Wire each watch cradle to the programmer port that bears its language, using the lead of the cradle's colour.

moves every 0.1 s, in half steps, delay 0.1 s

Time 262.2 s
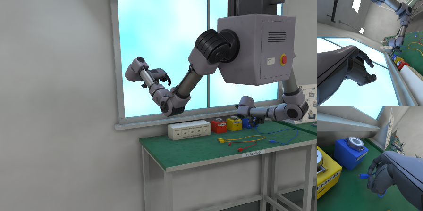C512 R651630680505599516585488552000t513539609i521551610m505544569r489541561l473538555e669581589 L510552644539569560417555492011t515472625i522435626m505457574r489460566l473463560e515564559

R506494503486508512500
R508494503480510515500
R507490505475512521500
R507490505473514522500r500500501
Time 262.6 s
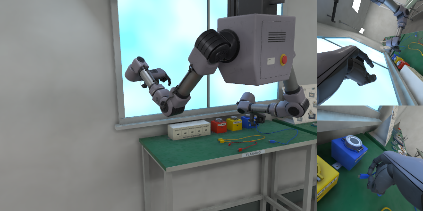C512 R651629680496600505588502547000t513539609i521551610m505544569r489541561l473538555e673579594 L510552644539569560417555492011t515472625i522435626m505457574r489460566l473463560e515564559

R510490503471518522500m500500501
R510490503471518522500l500500501
R508488503472518524500
R508490501472518524500m500500501r500500501
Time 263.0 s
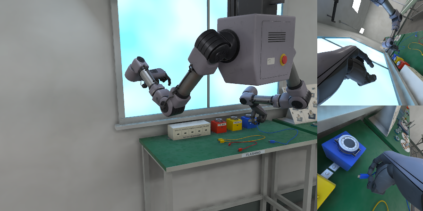C512 R652627680479597486591525534000t513539609i521551610m505544570r489541562l473538556e682571606 L510552644539569560417555492011t515472625i522435626m505457574r489460566l473463560e515564559

R510492501472520524500
R510492501472522524500
R510492501474522525500
R508496501476520525500
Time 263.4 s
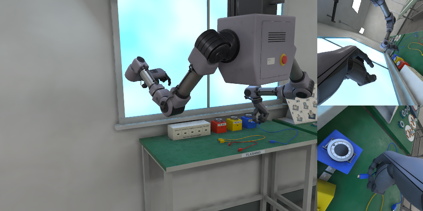C512 R653625680460588474588545514000t513539609i521551610m505544570r489541563l473538556e691559616 L510552644539569560417555492011t515472625i522435626m505457574r489460566l473463560e515564559

R508498499476522525500
R508500499476522525500
R510500499478522525500
R508502499478522525500
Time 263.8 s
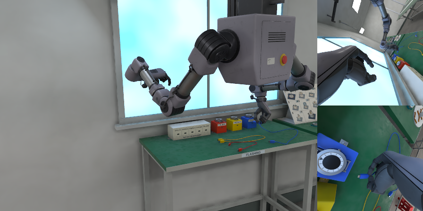C512 R655624679441574468580560492000t513539609i521551610m505544571r489541563l473538556e695550623 L510552644539569560417555492011t515472625i522435626m505457574r489460566l473463560e515564559

R508506499478524525500
R508512499480522526500
R506516497482522526500
R506520497485520522500
